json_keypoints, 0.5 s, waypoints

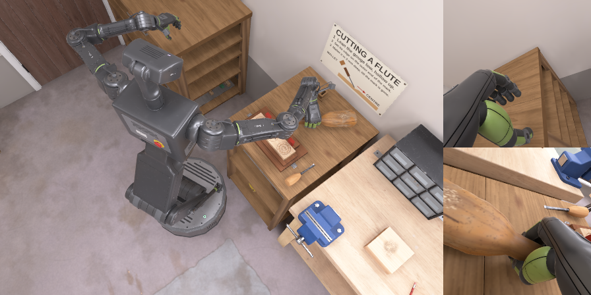R 496 -520 875, 8 -11 -99, -78 -62 0, 0, tips 15 46 119, 21 51 124, 4 47 121, -12 47 118, -27 59 108. L 484 270 1097, 21 -2 -98, -97 8 -21, 54, tips 15 -12 124, 21 -81 126, 4 -81 125, -13 -81 122, -28 -84 109. Base. Camera -385 -548 2278, 35 23 -91, 51 -86 -2
{"right": {"points": [486.4, -506.8, 994.1, 503.9, -513.5, 875.2, 488.2, -525.9, 875.2], "thumb": [14.6, 46.1, 119.1], "index": [20.8, 51.0, 123.8], "middle": [3.9, 47.5, 121.2], "ring": [-11.9, 46.6, 118.4], "little": [-27.3, 58.7, 108.1]}, "left": {"points": [459.0, 273.1, 1214.5, 448.0, 273.2, 1089.4, 520.0, 267.4, 1104.9], "thumb": [14.7, -12.3, 124.1], "index": [21.4, -81.2, 125.5], "middle": [4.0, -81.2, 125.3], "ring": [-12.5, -81.4, 121.8], "little": [-27.5, -83.9, 108.8]}, "base": [0.0, 0.0, 0.000]}

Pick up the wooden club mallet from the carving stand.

{"right": {"points": [474.6, -501.2, 1052.9, 497.9, -511.7, 935.3, 482.9, -524.8, 935.1], "thumb": [20.5, 76.2, 102.5], "index": [18.0, 19.9, 105.0], "middle": [4.9, 40.0, 117.1], "ring": [-11.9, 46.3, 118.2], "little": [-26.5, 55.3, 108.2]}, "left": {"points": [458.6, 272.9, 1214.7, 447.7, 273.0, 1089.6, 519.7, 267.2, 1105.1], "index": [21.3, -81.0, 125.5], "middle": [4.0, -81.9, 125.4], "ring": [-12.1, -81.2, 121.6], "little": [-27.4, -84.0, 108.8]}, "base": [-0.2, 0.2, 0.000]}
